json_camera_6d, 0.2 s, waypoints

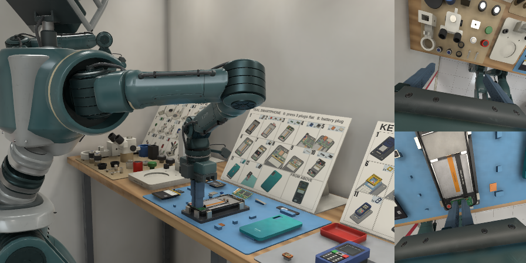R 1 194 1086, -1 99 17, 59 14 -79, 8. L -358 -144 1549, -1 99 17, 60 14 -79, 110. Base. Camera 415, 1 -99 -17
{"right": {"position": [0.001, 0.194, 1.086], "rotation": [0.804, -0.095, 0.587, 0.594, 0.139, -0.792], "gripper": 0.008}, "left": {"position": [-0.358, -0.144, 1.549], "rotation": [0.800, -0.096, 0.592, 0.600, 0.138, -0.788], "gripper": 0.110}, "base": [0.000, 0.000, 0.000]}

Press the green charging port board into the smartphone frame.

{"right": {"position": [0.001, 0.194, 1.086], "rotation": [0.804, -0.097, 0.586, 0.594, 0.139, -0.792], "gripper": 0.014}, "left": {"position": [-0.358, -0.144, 1.549], "rotation": [0.800, -0.096, 0.592, 0.600, 0.138, -0.788], "gripper": 0.110}, "base": [0.000, 0.000, 0.000]}
